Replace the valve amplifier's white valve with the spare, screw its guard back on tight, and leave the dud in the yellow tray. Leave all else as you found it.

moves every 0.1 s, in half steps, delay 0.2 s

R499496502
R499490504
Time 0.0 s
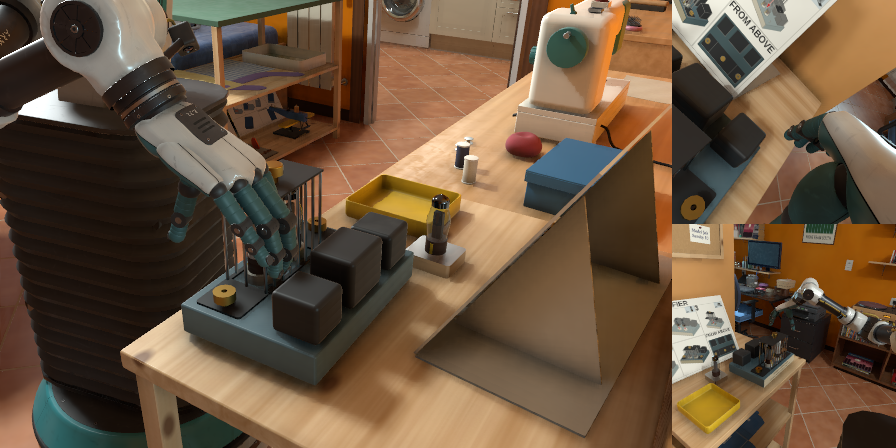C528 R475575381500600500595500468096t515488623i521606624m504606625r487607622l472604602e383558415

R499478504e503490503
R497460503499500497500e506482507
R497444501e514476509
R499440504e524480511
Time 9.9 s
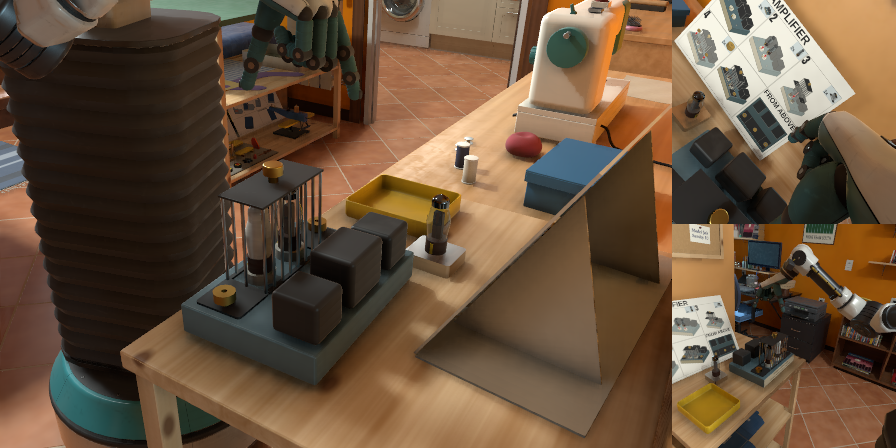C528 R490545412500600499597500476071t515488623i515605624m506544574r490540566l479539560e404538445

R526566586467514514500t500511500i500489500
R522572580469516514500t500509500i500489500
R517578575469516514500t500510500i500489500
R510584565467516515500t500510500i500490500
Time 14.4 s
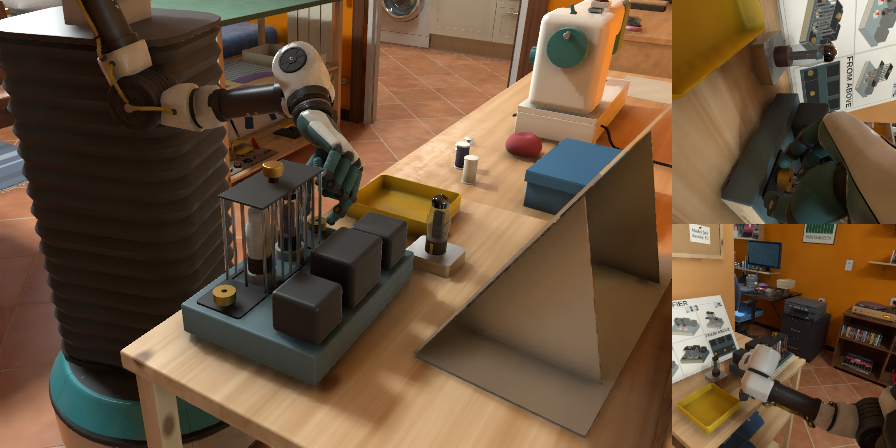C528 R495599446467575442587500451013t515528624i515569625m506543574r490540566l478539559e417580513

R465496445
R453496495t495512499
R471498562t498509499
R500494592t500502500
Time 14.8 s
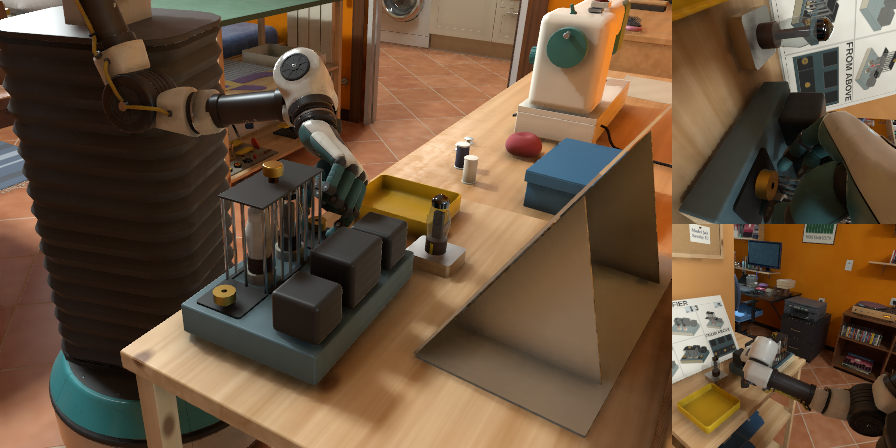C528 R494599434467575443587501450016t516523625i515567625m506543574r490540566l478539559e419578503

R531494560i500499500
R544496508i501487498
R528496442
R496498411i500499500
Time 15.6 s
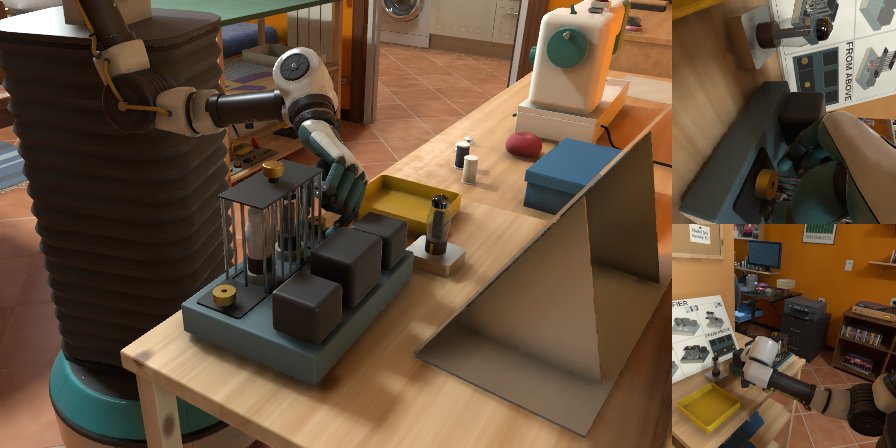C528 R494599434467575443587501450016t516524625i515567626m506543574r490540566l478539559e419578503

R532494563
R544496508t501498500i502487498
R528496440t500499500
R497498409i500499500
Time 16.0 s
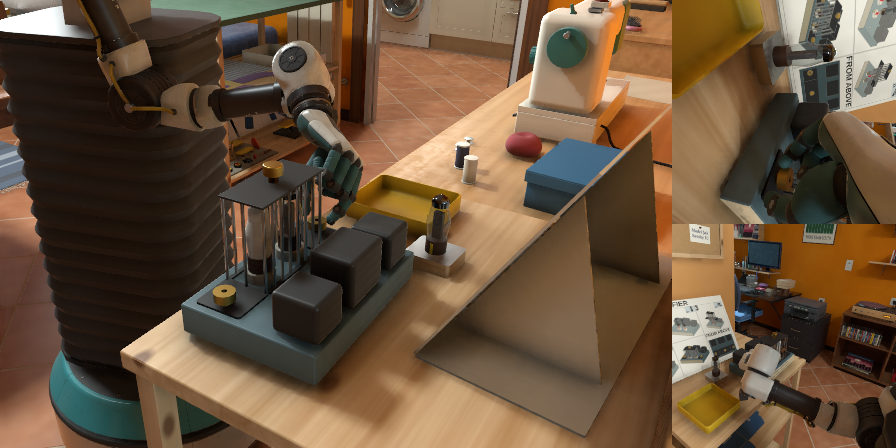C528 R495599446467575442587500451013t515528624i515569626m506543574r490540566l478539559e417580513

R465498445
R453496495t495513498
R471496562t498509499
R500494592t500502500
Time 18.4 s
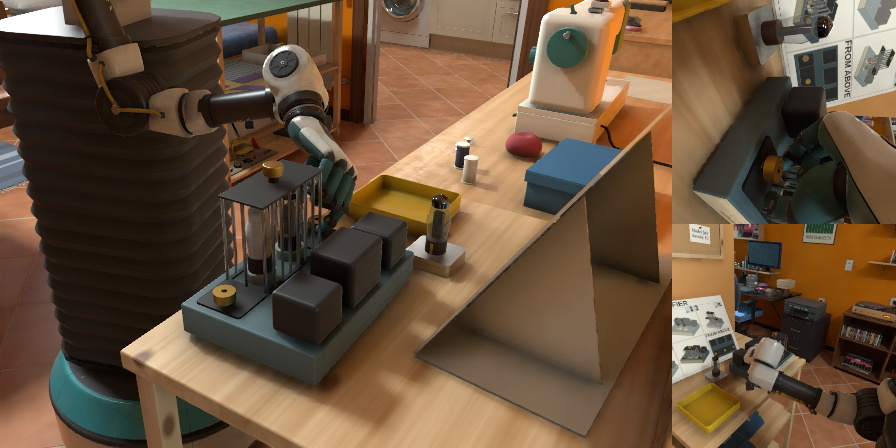C528 R492599437467575442587500451012t515528624i515567625m506543574r490540566l478539559e415579505

R498496510
R502498546
R509500574498498499500
R528500551
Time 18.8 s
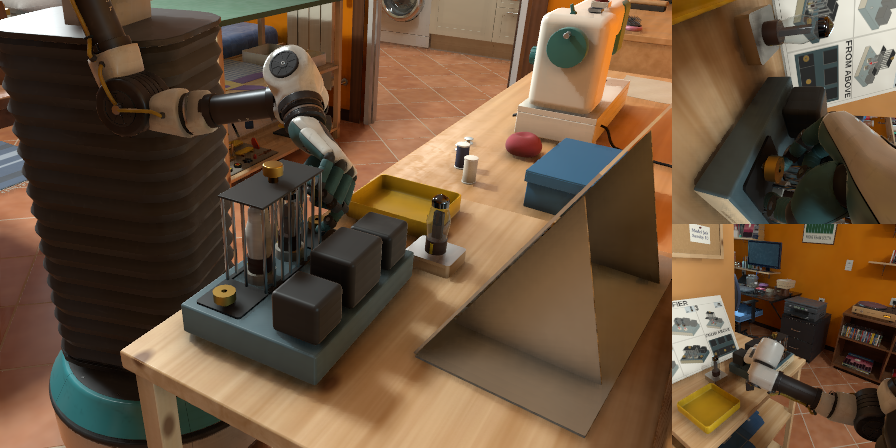C528 R492599438467575442587500451013t515527624i515567625m506543574r490540566l478539559e415579505

R539498504i501488499
R526494441i500495499
R498496412i500499500
R466496443
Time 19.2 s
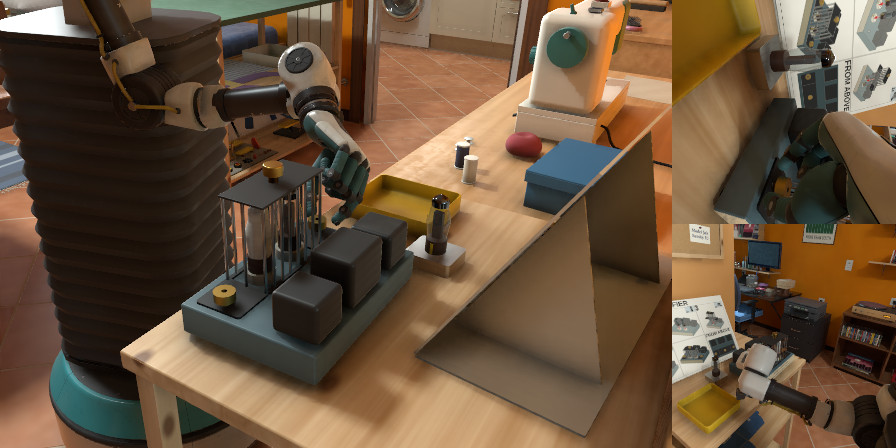C528 R498599444468574441587500451013t515527624i515566625m506543574r490540566l478539559e419579512

R455496496t496513498
R470498564t499509499
R500494594t500502500
R531494560
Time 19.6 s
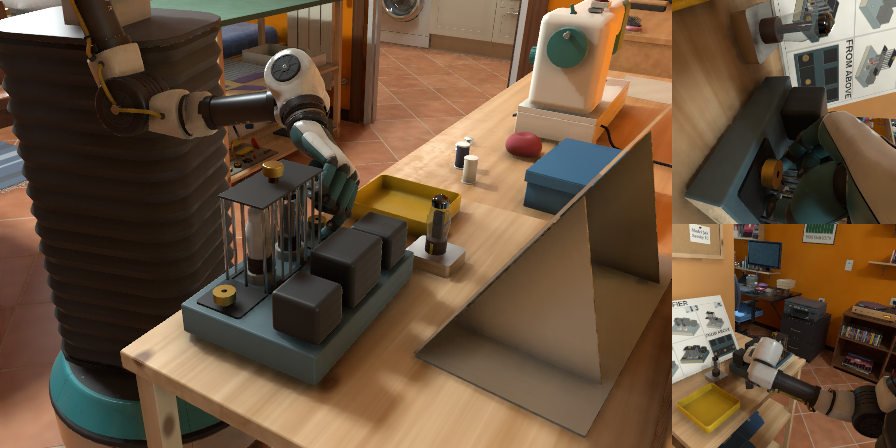C528 R492599436468574442587500451013t515527624i515566625m506543574r490540566l478539559e416579503

R542496507i502487498
R528496440t500499500
R499498410i500499500
R466496443
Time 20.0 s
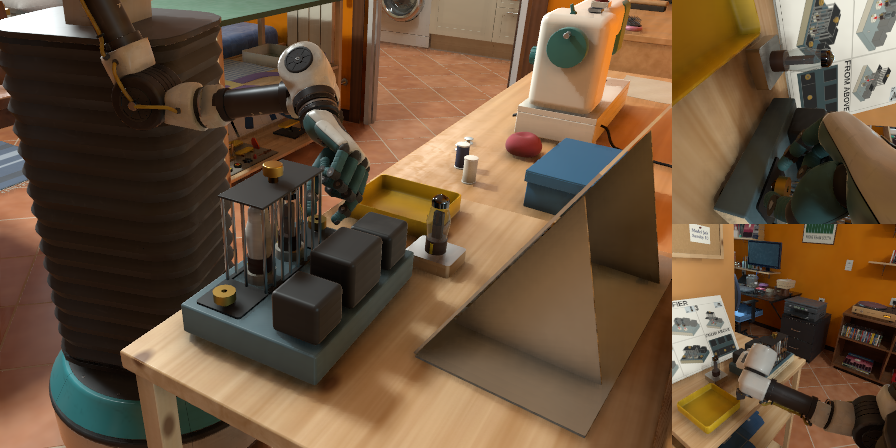C528 R498599444468574441587500451012t515528625i515566625m506543574r490540566l478539559e419579512

R453496495t496513498
R471498562t499509499
R500494594t500502500
R530494562
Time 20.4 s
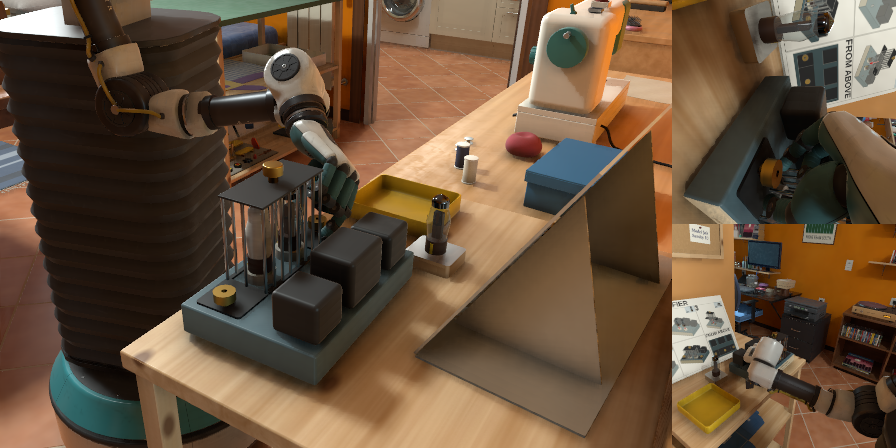C528 R491599436468574442587500451013t515527624i515567626m506543574r490540566l478539559e416579503

R544498508i501488498
R528496442t500499500
R498496412i500499500
R466496443
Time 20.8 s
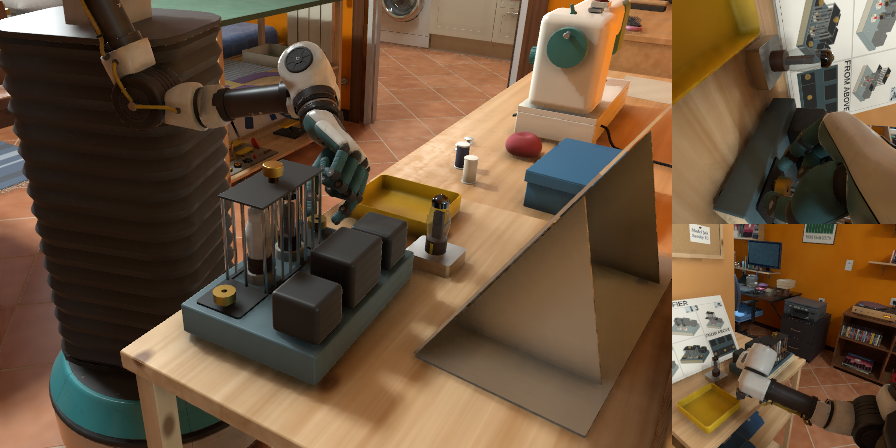C528 R498599444468574441587500451012t515528624i515567625m506543574r490540566l478539559e419579512

R453496494t496513498
R471498562t499509499
R500494594t500502500
R530494562t500499500
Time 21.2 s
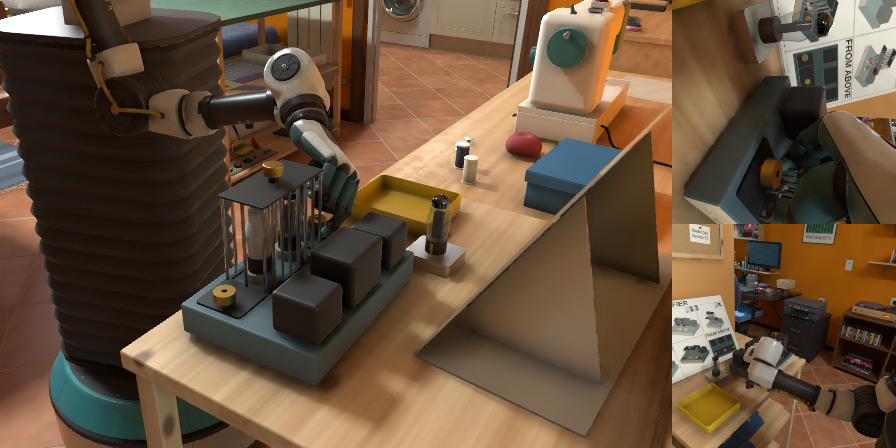C528 R492599436468574442587500451013t515527624i515567626m506543574r490540566l478539559e416579503

R542498507i502488498
R528496442
R499496410i500499500
R466496443
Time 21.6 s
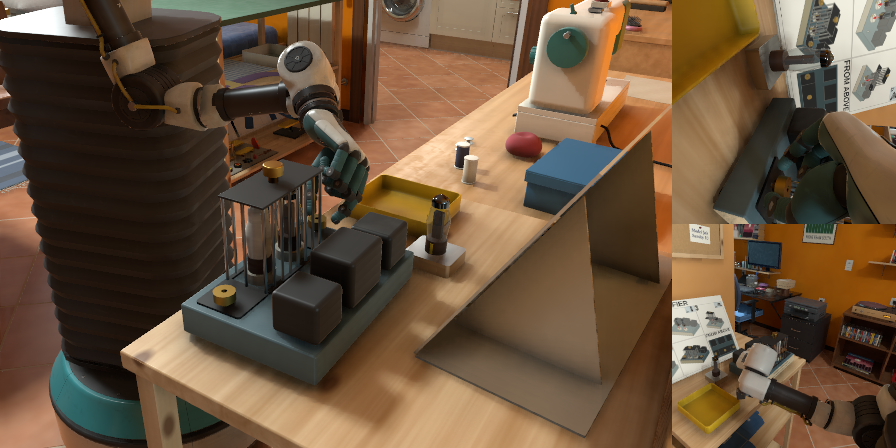C528 R497599444468574441587500451013t515527624i515567625m506543574r490540566l478539559e419579512

R455496496t496513499
R470498564
R500494592t500502500
R531494560
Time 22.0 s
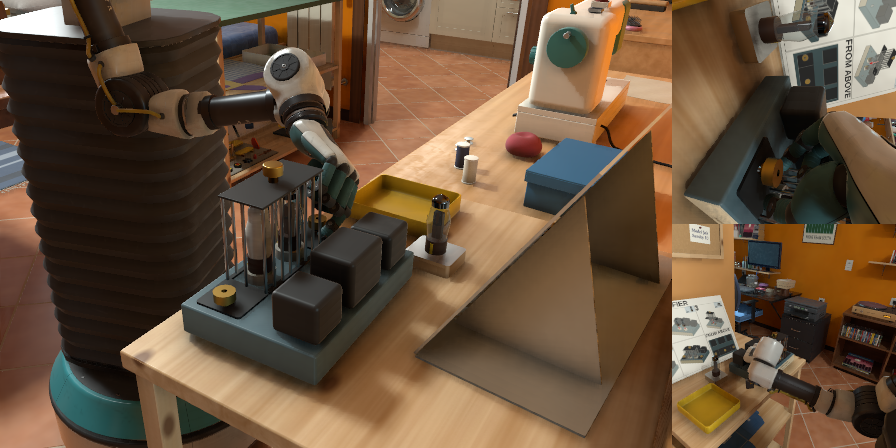C528 R491599436468574442587500451013t515527624i515567626m506543574r490540566l478539559e416579503

R543498505t500499500i501488498
R528496440
R498498412i500499500
R466498443i500501500
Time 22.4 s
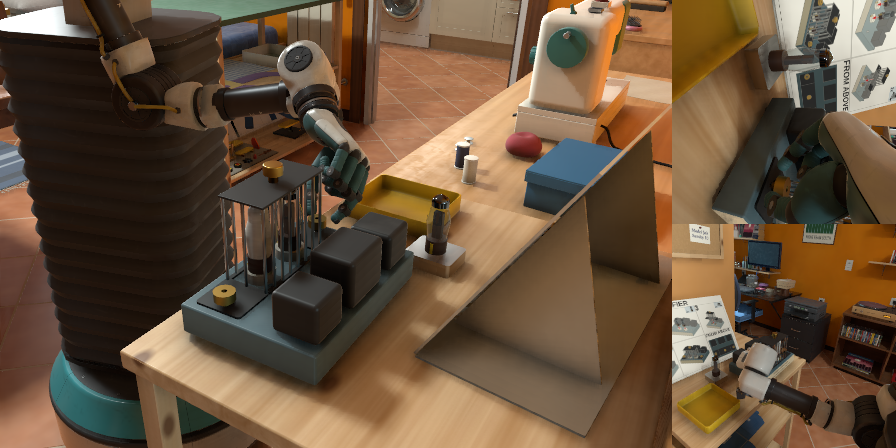C528 R498598444468574441587500451012t515528624i515566625m506543574r490540566l478539559e419579512

R458498493t500512498
R481496535t501505499
R511492545t500501500
R521494531
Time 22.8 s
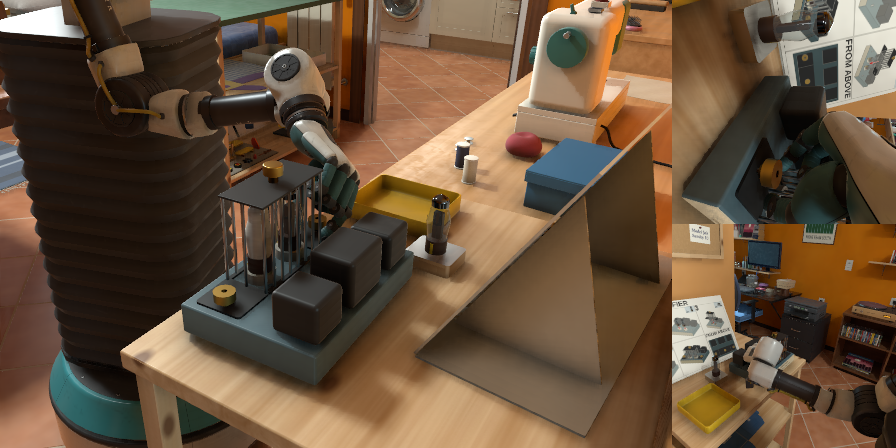C528 R492599435468575442587500452013t515527624i515567625m506543574r490540566l478539559e416579503

hold
hold
hold
hold
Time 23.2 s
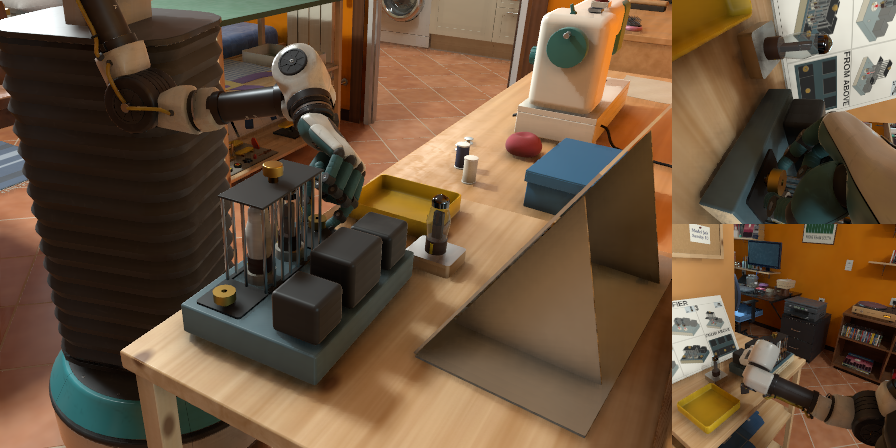C528 R495598440468574441587500452013t515527624i515567625m506543574r490540566l478539559e418579508

hold
Rt500505500i500496500
hold
Rt500502500
Rt501507498i501494498
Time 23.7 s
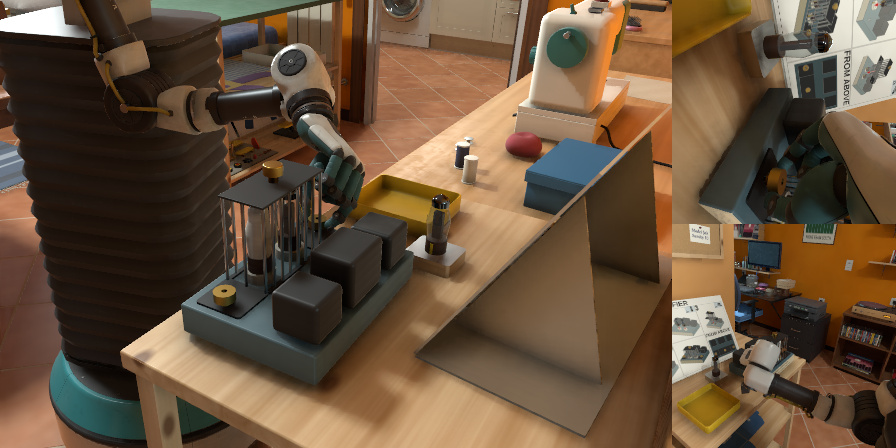C528 R495598440468574441587500452011t515528625i515566625m506543574r490540566l478539559e417579507

Rt502519494i503483494m500500497r500500498l501500498
Rt504530488i505473489r500500497
R499496502500498500500t504532487i505471488m500500497l501500497
R497494503500486500500i504471487m500500497r500500497
R497492503500474500500m500500497r500500497l501500498
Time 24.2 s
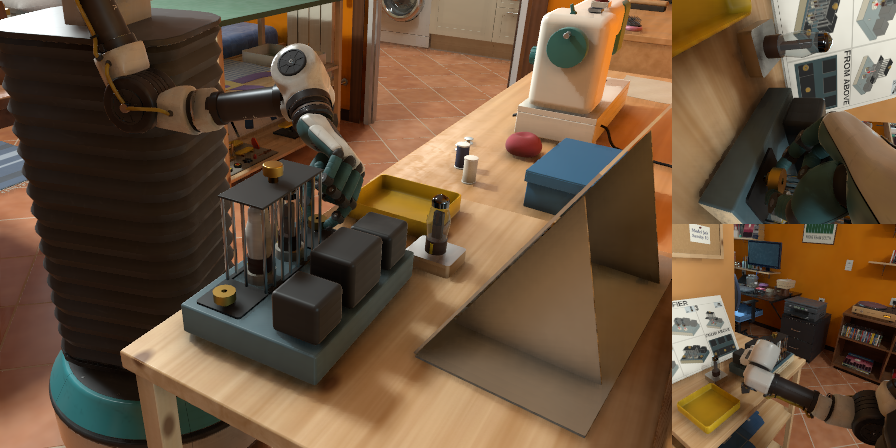C528 R494598440468574441587500452008t515530624i517564625m507543571r490540564l479539558e417579507

R497488503500470500500m500500497l500500498
R499482504500476500500m500500497r500500497l500500498
R503472499499490502500
R511464493499504504500m500500497r500501497l500501498
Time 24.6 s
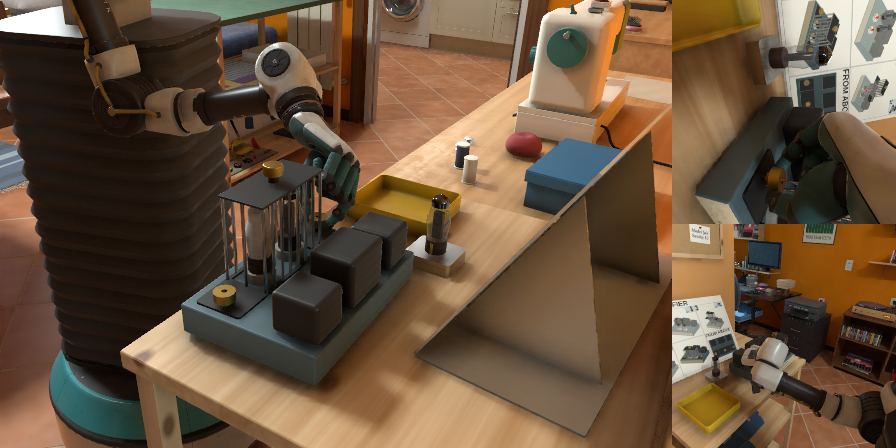C528 R495597440477574437594500466008t514531624i517564625m507543568r490540561l479539555e413580506

R532442484498516506500
R553428473498522506500
R570442455497520501500t505531487m500501498r500501498l500501498
R574472444499514497500
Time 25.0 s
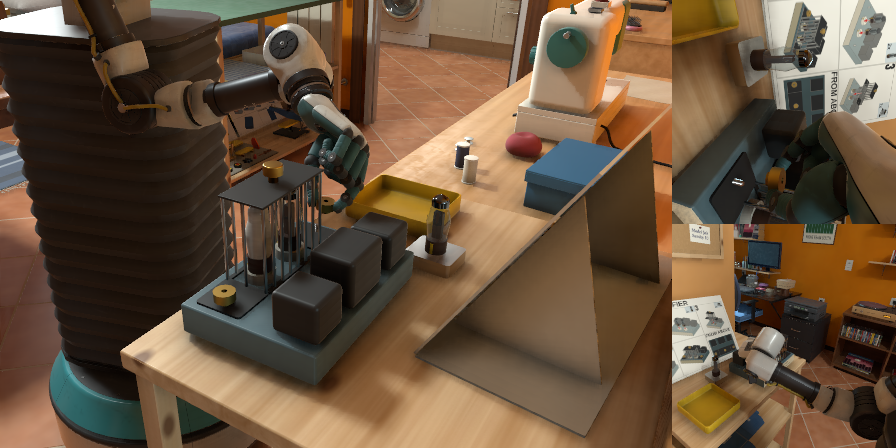C528 R499589437473573437593502463008t514531624i517564625m507543565r490541558l479540553e418578505

R561500446500512494500
R541512458501510492500t506531487m500501499r499502499
R519518477502506494500
R507514492
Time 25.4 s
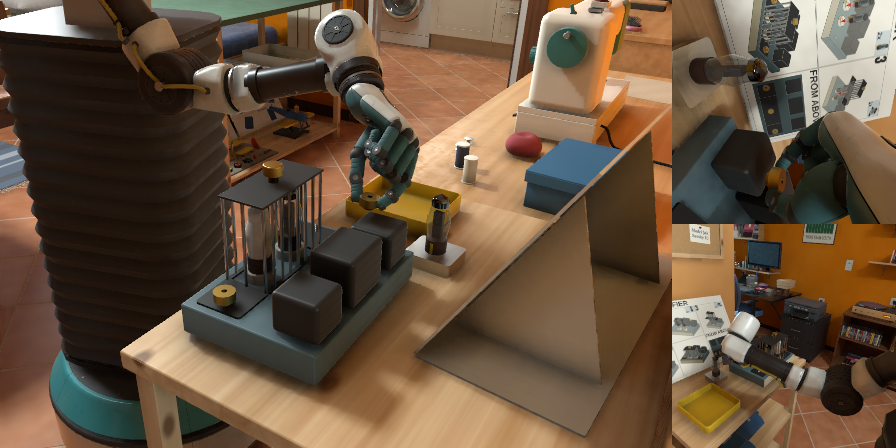C528 R512585427467574441588501452008t514531624i517564625m507544563r490541556l478541551e435568498

hold
R499500502498500499500
hold
hold
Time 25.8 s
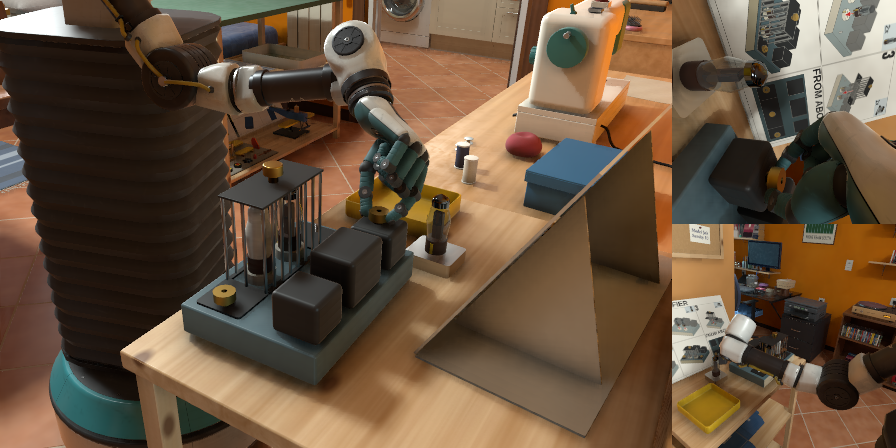C528 R514587425468575442587500451009t516531624i517564625m507545562r490543556l478541551e438565496

Rt504524491i502478491
Rt501508498i500492498
Rt500499500i500501500
Rt500497500i501503500
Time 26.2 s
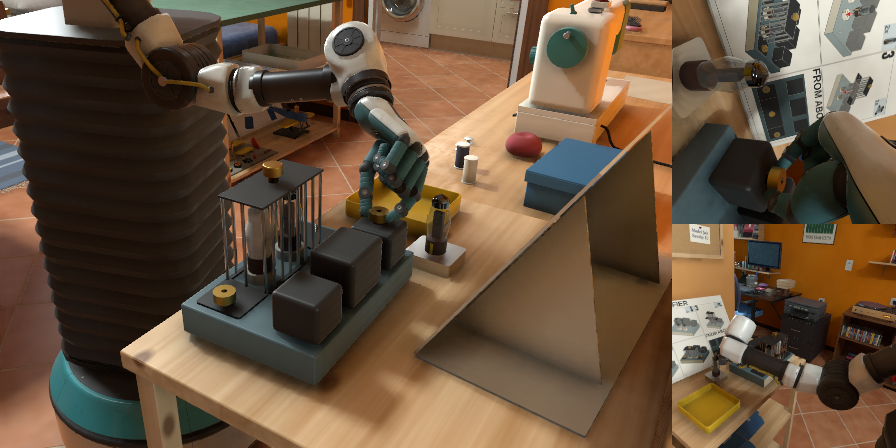C528 R514588425467574441587500451009t516530624i517564625m507545562r490543556l478541551e438565497

Rt500495500i501505500
Rt500490500i500509500m500499505r500498504l500500503
Rt500492500i499509500m500498507r500499504l500499503
Rt499496500i498508500m500499508r500498507l501498506
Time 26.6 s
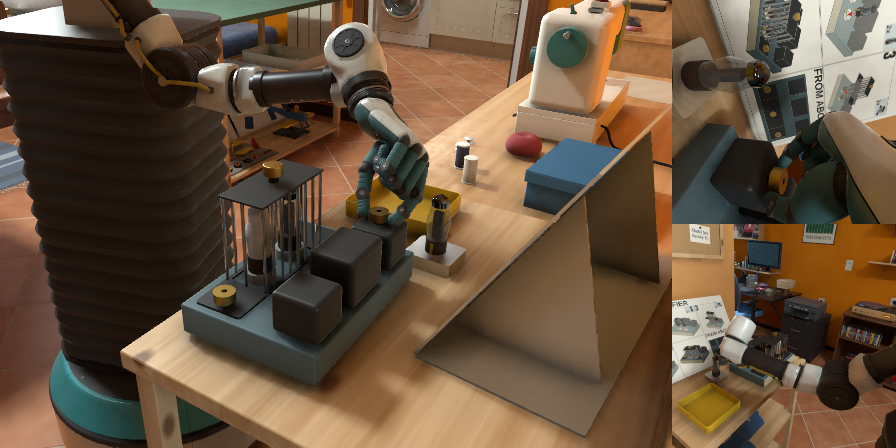C528 R514588425467574442587500451016t516526624i517568625m507545562r490543556l478541551e438565497

Ri498502500m500500506
Ri499498500m500500505r500500504l500500503
Ri500496500r500500502l500500502
Rr500500502l500500502
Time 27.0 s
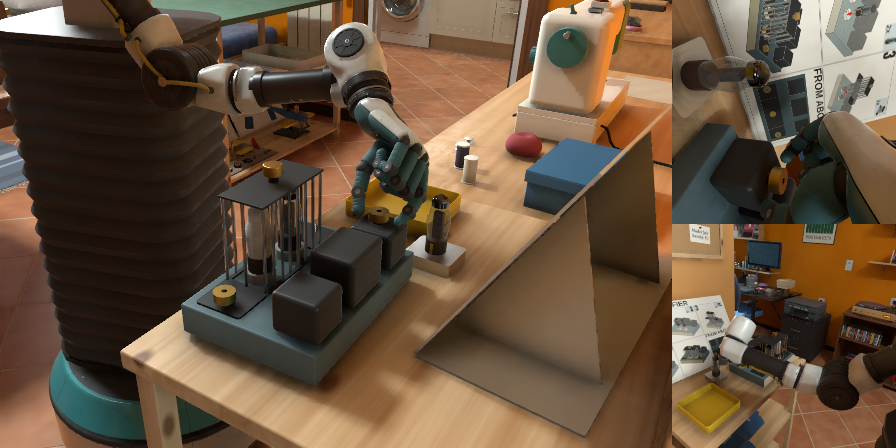C528 R514588425467574442587500451025t515520624i515577625m507544572r490540563l479539557e438565497

hold
Rr500500502
R497486501
R495468496
R486452474510498495500
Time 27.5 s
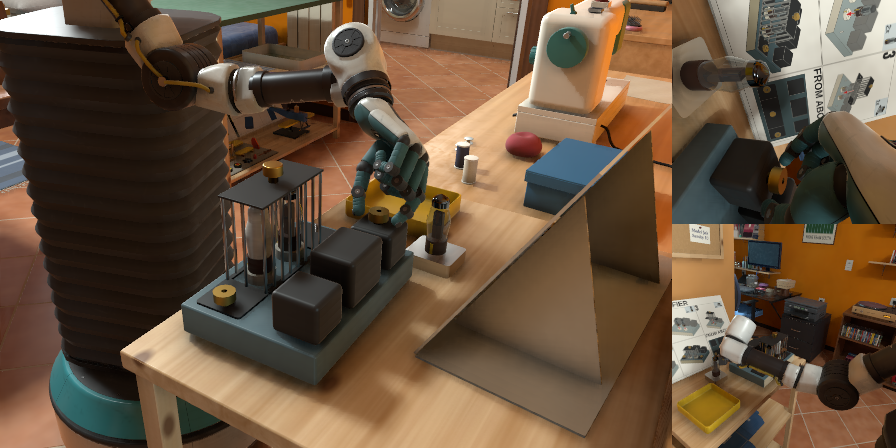C528 R514588425467574442587500451023t515520624i515573625m507543574r490540566l478539559e438565497

R473448439528496489500
R460450411540494485500
R450458403545492482500
R443464405547494483500
